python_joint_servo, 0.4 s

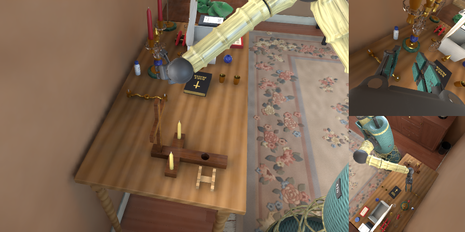R joints 136 22 33 99 75 73 119, 887 -284 155, 53 -63 -57, -77 -63 -2, 42. Torso joints 422. Camera 540 538 818, 24 -65 -73, -94 -34 -1
arm.servo_j([2.366, 0.383, 0.582, 1.725, 1.312, 1.283, 2.084])
arm.gripper.move(0.042)
torso.move(0.422)

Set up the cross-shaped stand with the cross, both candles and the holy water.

arm.servo_j([2.185, 0.277, 0.530, 1.448, 1.277, 1.323, 2.116])
